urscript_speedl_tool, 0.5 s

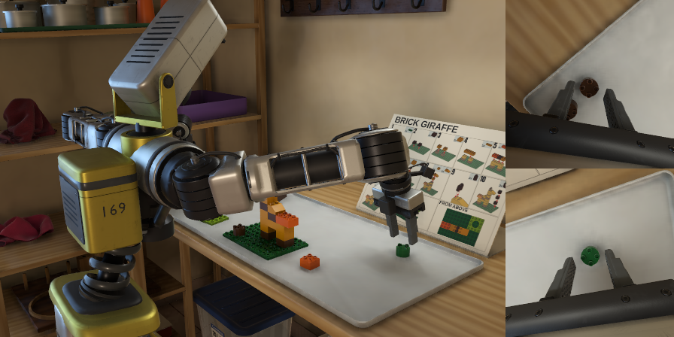R 335 494 1149, 21 97 13, 54 0 -84, 46. L -203 497 1558, 6 97 24, 96 0 -26, 45. Base. Camera 549, -1 27 96, 100 3 0

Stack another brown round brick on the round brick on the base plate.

speedl(in_tool([0.000, 0.000, 0.000, 0.00, 0.00, 0.00]), a=5) # right
rq_move(148) # right
speedl(in_tool([-0.003, -0.001, 0.009, -0.15, 0.00, 0.61]), a=5) # left
rq_move(150) # left
set_base([0.000, 0.000, 0.000])
